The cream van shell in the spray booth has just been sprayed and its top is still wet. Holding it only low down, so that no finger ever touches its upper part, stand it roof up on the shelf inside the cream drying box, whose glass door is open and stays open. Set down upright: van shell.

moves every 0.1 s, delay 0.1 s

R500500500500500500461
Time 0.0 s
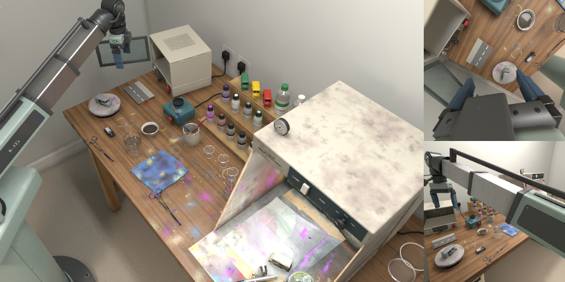C548 R416731565500600500489500401094e403682546

R502500496
R506501488500500499500
R511502477500501498500
R517503466500501497500
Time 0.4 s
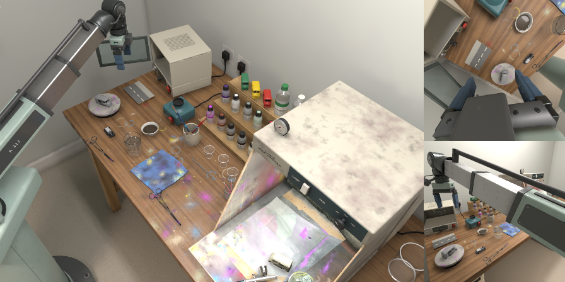C548 R417731563500600500489500401089e404683544

R522504458499501496500
R524504454499502496500
R524504454499502496500
R525505452499501496500
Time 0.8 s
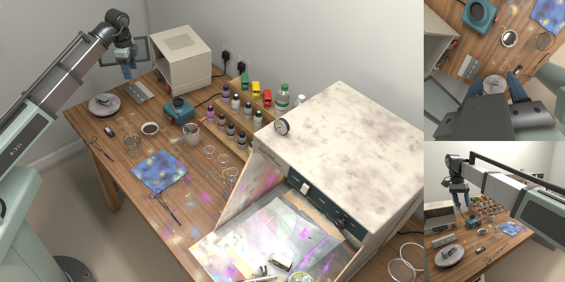C548 R427733543506600499486500401055e408684528

R525505454499501496500
R526505453499502496500
R526505453499502496500
R525505452499501496500
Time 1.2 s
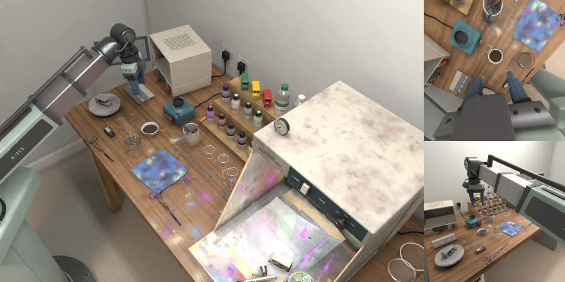C548 R438735523512599498484500401055e414687510

R525505452499501495500
R525505452499502495500
R524504453499502496500
R524504452499501496500
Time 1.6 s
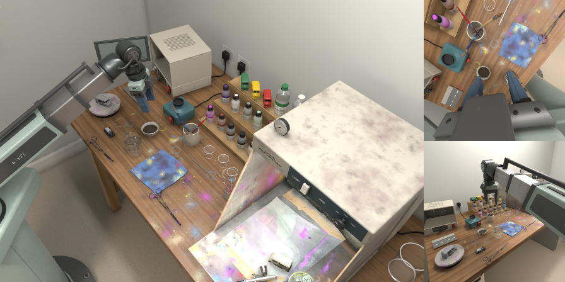C548 R448737502518598497482500402055e419690492

R523504452499501496500
R523503451499502496500
R523503452499502496500
R523503451499501496500
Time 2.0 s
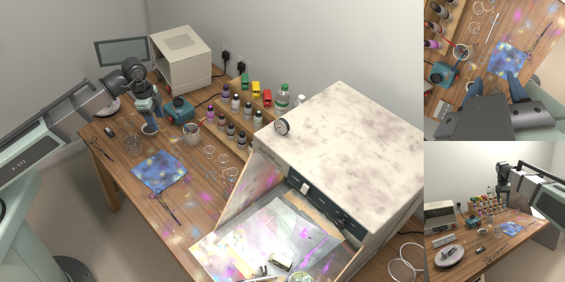C548 R458739480523597495480500402055e424692474

R522503453499501496500
R523503453499502496500
R524504451499502496500
R523504453498501496500
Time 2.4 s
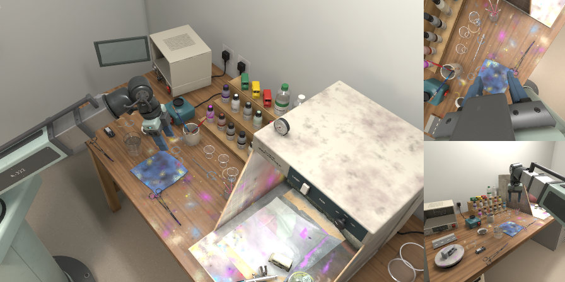C548 R468740459529596494478501403055e429694456

R524504452498501496500
R525504453499502496500
R526505454499502496500
R526506455499501496500
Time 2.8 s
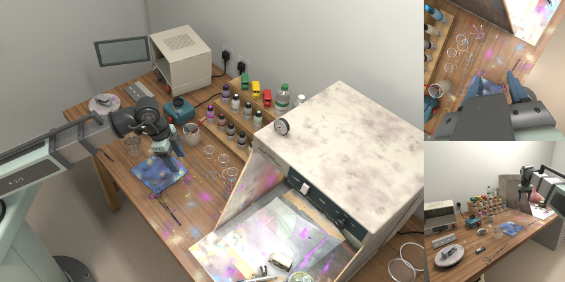C548 R477742441533594492476500403055e435697440

R528507455499501496500
R529508455498502496500
R530508458498502496500
R533510458499501496500
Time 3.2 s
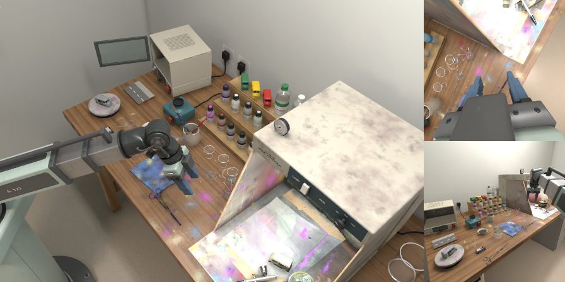C548 R491746418539592489474500404055e443700424

R534511461499501496500
R536513463498501496500
R538515465498501496500
R538516469499501496500
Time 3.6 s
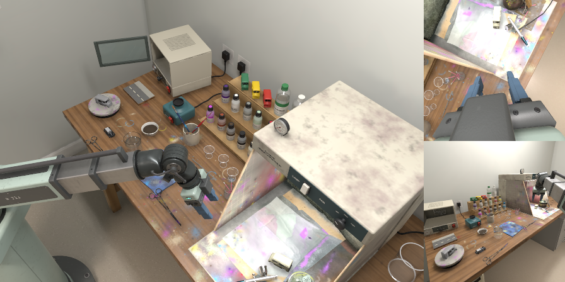C548 R506751401544589487473500404055e455705410

R541519471499501497500
R542521474499501497500
R544522479499501496500
R543523483499501497500
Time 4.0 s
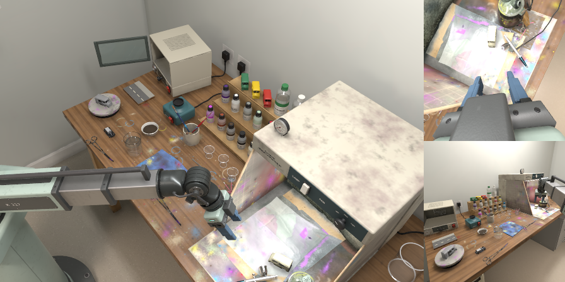C548 R524760389548587486471500404055e470713400

R543524486499501497500
R540524490499501497500
R533521493
R522514497
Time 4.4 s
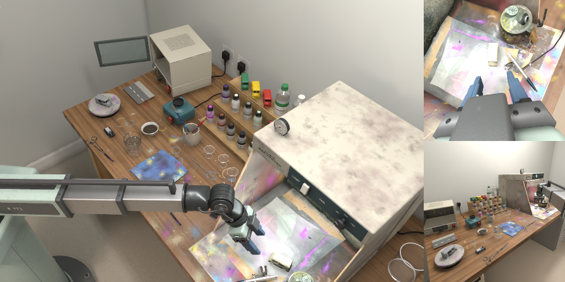C548 R542770383551584484470500405055e486723395

R512508499500500499500
R505503500
hold
hold
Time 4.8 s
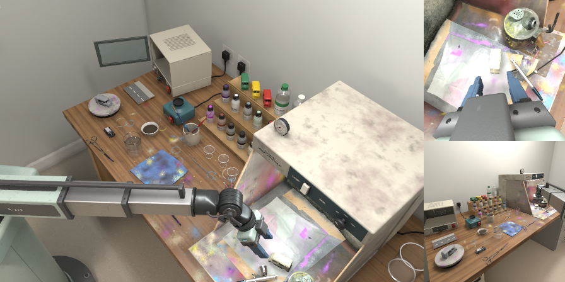C548 R547773382552584484470500405055e492727394

R500500500500501500484
R501503500500503500500
R502507500500505500500
R504513500499508500500
R505519500500511500500
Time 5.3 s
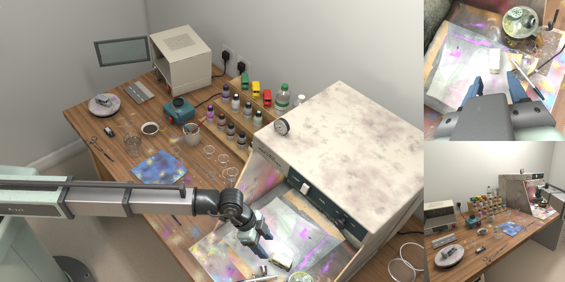C548 R547775382551584482466500406052e493728395

R506523500500511500500
R506523499500510500500
R504518499500507500500
R502512498500504500500
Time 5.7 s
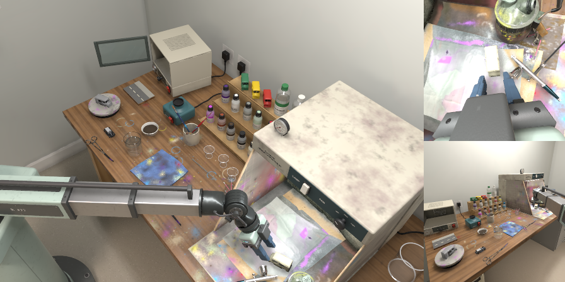C548 R550784382548584474451500413039e497736399

R501506499
hold
hold
R501501500
R502503500500501500496
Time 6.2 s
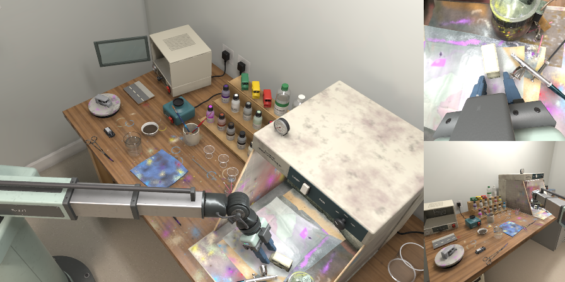C548 R550787382547584472448500414039e498739400

hold
hold
hold
hold
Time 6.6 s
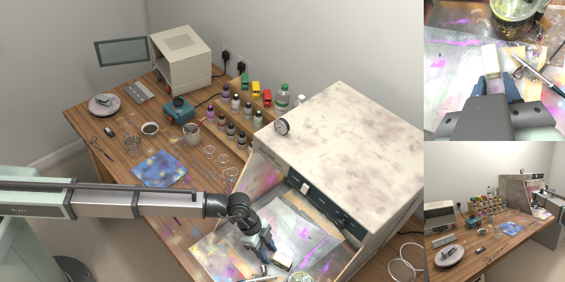C548 R551788382546584471447500415039e499740400

R500500500500500500496
hold
R500500500500500500496
hold
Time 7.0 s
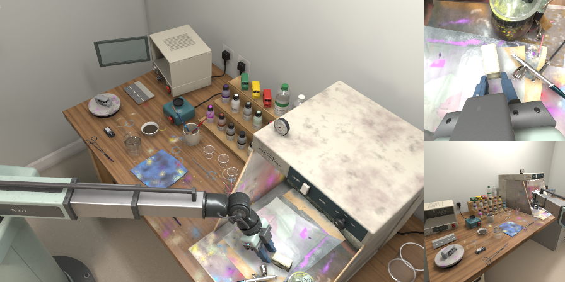C548 R551788382546584471447500415031e499740400

R500500500500500500496
hold
hold
R500499500
R500495500
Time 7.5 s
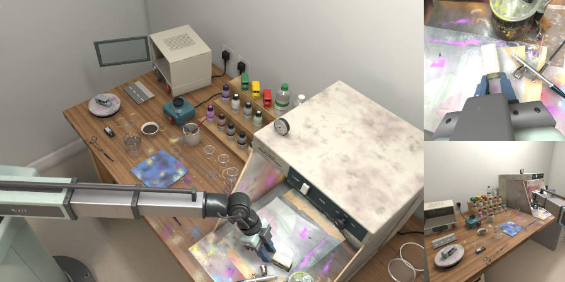C548 R551788382546584471447500415027e499740400

R499490500
R497484498
R496480497
R496482497
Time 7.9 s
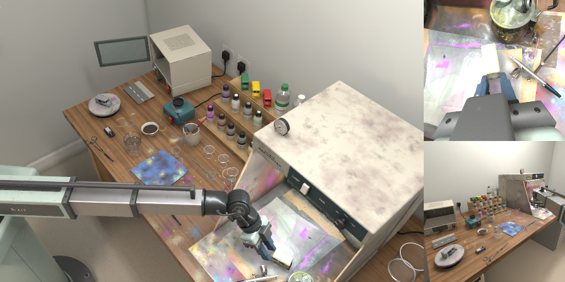C548 R550784381546584471447500415027e498736399

R496487497
R498493498
hold
R500500500
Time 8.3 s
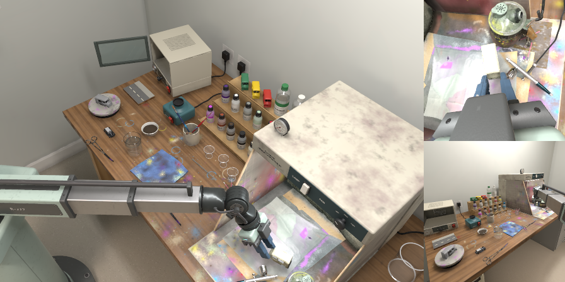C548 R549778380546584471447500415027e497731398

hold
R499500500
R493496501500498500500
R484492503500497500500
R470488506500496500500
R460487510500495500500
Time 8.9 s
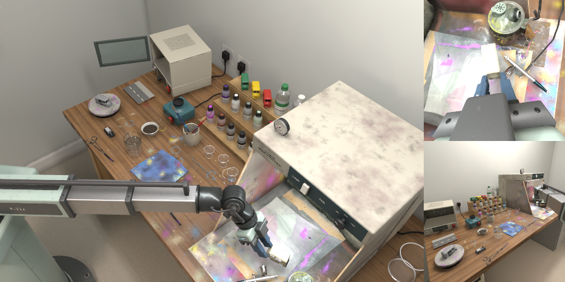C548 R545776381547584473449500414027e493730399

R454489514500496500500
R451493518500497500500
R451498520
R450500523
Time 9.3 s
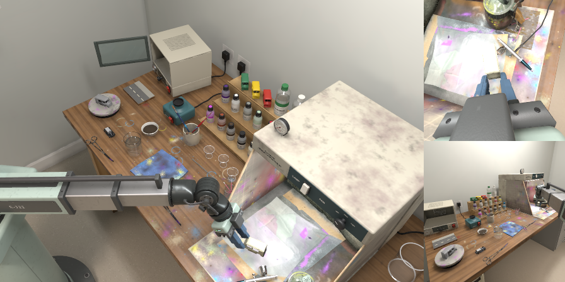C548 R526772387549584475455500411027e473726402

R452501525
R452502528
R456502531
R458501533
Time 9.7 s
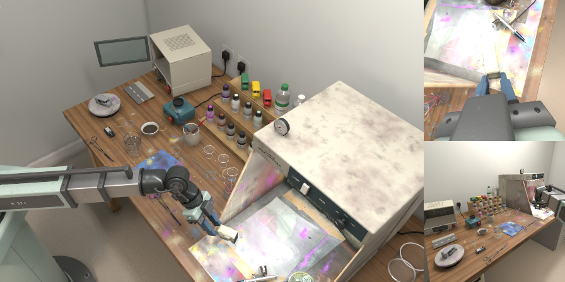C548 R505772398549584475455500411027e452727412

R459500536
R461499537
R463497539500499500500
R465496541500498500500
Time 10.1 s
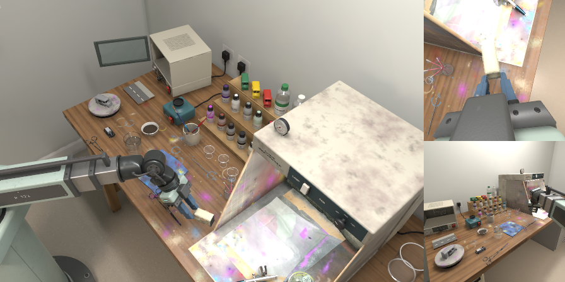C548 R487772414549584475455500411027e434727425

R468495542500497500500
R469493544500497500500
R470492544500497500500
R471493544501497501500
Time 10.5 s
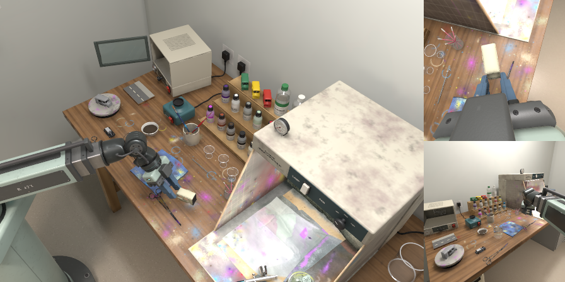C548 R472769433550583477458500409027e420725440

R471493545501496501500
R471492546500496500500
R471492546500496500500
R472493545500495500500
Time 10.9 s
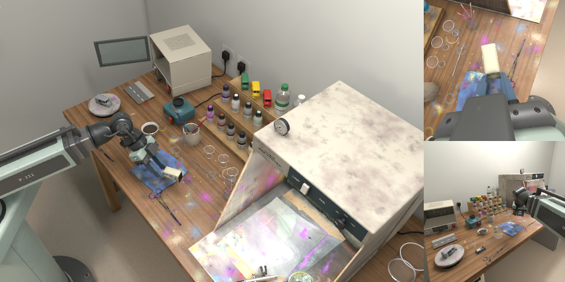C548 R459766453551584479463499407027e408723454

R471493546501494500500
R471494546501494500500
R471494546500494501500
R472495546500494501500
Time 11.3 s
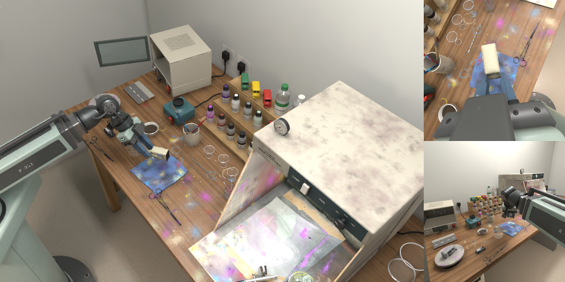C548 R447763473553583484470500404027e396720468

R473495547501493500500
R474496550501492500500
R477497550500492501500
R479497551500491501500
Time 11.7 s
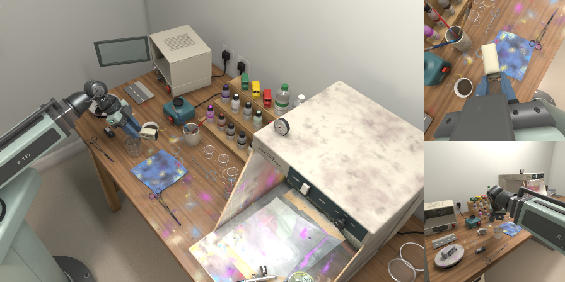C548 R436761491554583488479500402027e387718483

R482497553500491500500
R486498554500491500500
R490499556501490500500
R493500555501490500500
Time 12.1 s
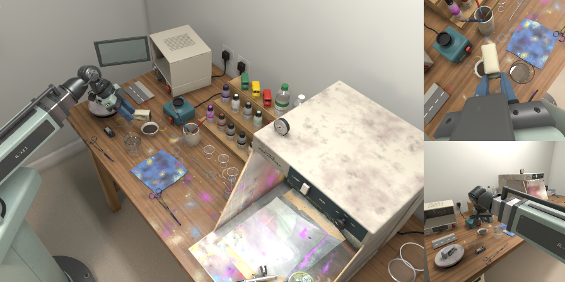C548 R428760513555584494491499400027e381717500

R496501554500490500500
R499502556500489501500
R501503556500489501500
R503503557501489500500
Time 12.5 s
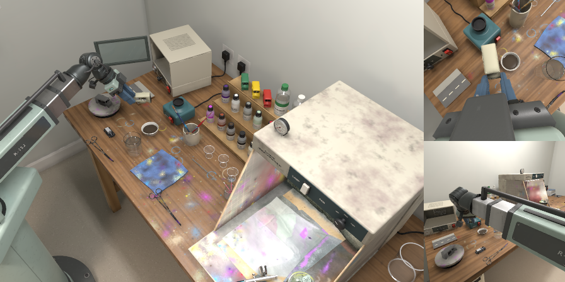C548 R425760541554584504508499400027e381717518

R504504556501489500500
R505506556500489500500
R505507554500489500500
R506508553500488500500
